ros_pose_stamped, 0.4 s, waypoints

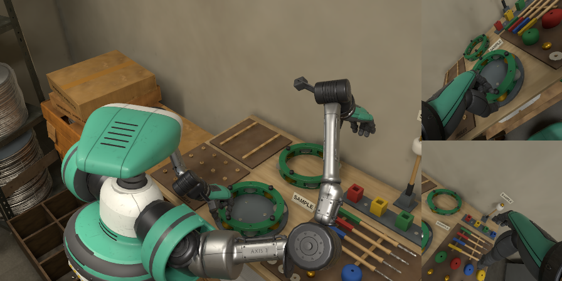R 534 -307 418, 0 0 -100, 100 0 0, 96, tips 15 -12 123, 21 106 124, 4 106 125, -13 107 122, -28 104 102. L 343 -30 77, 2 -1 -100, -100 9 -2, 12, tips 15 -27 125, 16 -64 124, 6 -43 74, -10 -40 66, -22 -39 59. Base. Camera -286 -774 1107, 50 62 -60, 74 -67 -6
right_pose: {position: {x: 0.5340, y: -0.3066, z: 0.4175}, orientation: {x: 0.707, y: 0.707, z: 0.002, w: 0.000}}
right_gripper: {position: 0.0960}
right_thumb: {thumb_x: 0.0150, thumb_y: -0.0120, thumb_z: 0.1231}
right_index: {index_x: 0.0211, index_y: 0.1056, index_z: 0.1242}
right_middle: {middle_x: 0.0040, middle_y: 0.1063, middle_z: 0.1253}
right_ring: {ring_x: -0.0125, ring_y: 0.1067, ring_z: 0.1216}
right_little: {little_x: -0.0281, little_y: 0.1044, little_z: 0.1022}
left_pose: {position: {x: 0.3426, y: -0.0303, z: 0.0765}, orientation: {x: -0.674, y: 0.738, z: -0.011, w: 0.004}}
left_gripper: {position: 0.0120}
left_thumb: {thumb_x: 0.0147, thumb_y: -0.0266, thumb_z: 0.1247}
left_index: {index_x: 0.0155, index_y: -0.0641, index_z: 0.1244}
left_middle: {middle_x: 0.0058, middle_y: -0.0431, middle_z: 0.0739}
left_ring: {ring_x: -0.0097, ring_y: -0.0400, ring_z: 0.0658}
left_little: {little_x: -0.0217, little_y: -0.0388, little_z: 0.0594}
base: {forward: 0.0000, left: 0.0000, turn_left: 0.000}

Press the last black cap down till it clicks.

right_pose: {position: {x: 0.5350, y: -0.3067, z: 0.4169}, orientation: {x: 0.707, y: 0.707, z: 0.000, w: 0.000}}
left_pose: {position: {x: 0.3412, y: -0.0274, z: 0.0583}, orientation: {x: -0.674, y: 0.739, z: -0.002, w: 0.000}}
left_gripper: {position: 0.0154}
left_thumb: {thumb_x: 0.0148, thumb_y: -0.0265, thumb_z: 0.1247}
left_index: {index_x: 0.0146, index_y: -0.0706, index_z: 0.1263}
left_middle: {middle_x: 0.0062, middle_y: -0.0433, middle_z: 0.0739}
left_ring: {ring_x: -0.0097, ring_y: -0.0399, ring_z: 0.0658}
left_little: {little_x: -0.0215, little_y: -0.0387, little_z: 0.0593}
base: {forward: -0.0004, left: 0.0000, turn_left: 0.000}
